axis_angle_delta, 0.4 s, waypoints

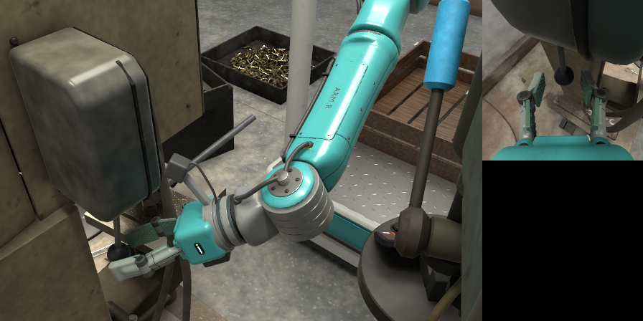R 1012 -37 618, 59 -70 -40, -80 -58 -15, 52. Camera 1237 355 1116, -59 -51 -63, -65 76 -1

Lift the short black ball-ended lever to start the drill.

position: 0.8 -1.2 -0.6; rotation: 0.16 -0.07 -0.99 1.8; gripper: 1.4
